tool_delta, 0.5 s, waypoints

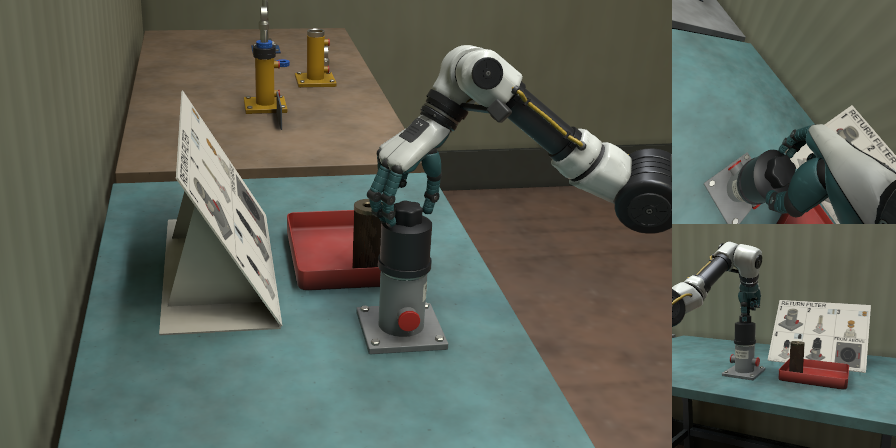R 118 572 1252, 1 100 1, -87 1 -50, 55, tips 15 12 124, 24 82 126, 7 82 125, -10 40 66, -22 39 59. Base. Camera 783, 1 43 90, 100 -2 0

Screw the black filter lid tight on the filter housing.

R499501499498500403487t500508500i500491500m500491500r500500500l500500500 B500500500
